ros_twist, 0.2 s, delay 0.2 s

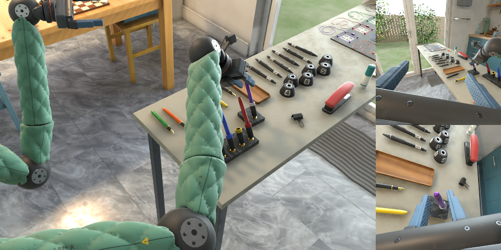R 1055 -113 120, 69 -19 -70, 28 -82 50, 33. L 782 287 290, 91 -41 -7, -42 -88 -22, 110. Camera 396 -661 762, 44 56 -70, 79 -61 0

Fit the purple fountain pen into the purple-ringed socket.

right_twist: {linear: {x: 0.004, y: -0.005, z: -0.011}, angular: {x: 0.00, y: 0.00, z: 0.00}}
right_gripper: {position: 0.033}
left_twist: {linear: {x: 0.000, y: 0.000, z: 0.000}, angular: {x: 0.00, y: 0.00, z: 0.00}}
left_gripper: {position: 0.110}
